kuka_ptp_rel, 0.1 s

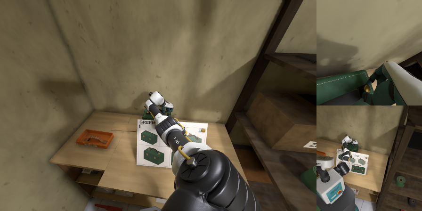R joints 43 38 32 -10 -75 83, 413 -710 945, -1 -1 -100, -31 -95 1, 6, tips 14 32 124, 16 61 124, 6 45 63, -10 42 56, -22 41 51. Torso joints 451. Base. Head -54 37. Camera 42 -77 1568, 46 -65 -60, -81 -58 0

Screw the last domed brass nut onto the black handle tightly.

PTP_REL {A1 -2.95, A2 0.78, A3 4.25, A4 2.39, A5 -0.18, A6 -2.25}
GRIP(7.4)
SET_thumb({thumb_x -0.5, thumb_y -3.2, thumb_z 0.5})
SET_index({index_x 0.0, index_y 2.7, index_z 0.3})
SET_ring({ring_x 0.3, ring_y -0.9, ring_z 0.0})
